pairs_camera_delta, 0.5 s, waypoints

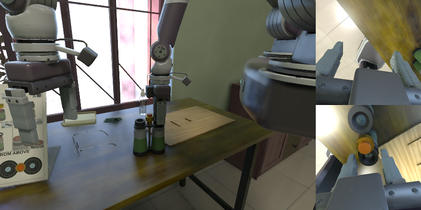R 4 44 629, -2 94 33, -22 -33 92, 47. L -209 37 356, -2 94 33, 23 -32 92, 94. Base. Camera 382, 3 -94 -33

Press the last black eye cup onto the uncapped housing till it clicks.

R: position x=+23 y=-62 z=-23 rotation rx=-0.4 ry=-0.4 rz=+0.0 | L: position x=+0 y=+0 z=+0 | base forward=+0 left=+0 turn_left=+0.0
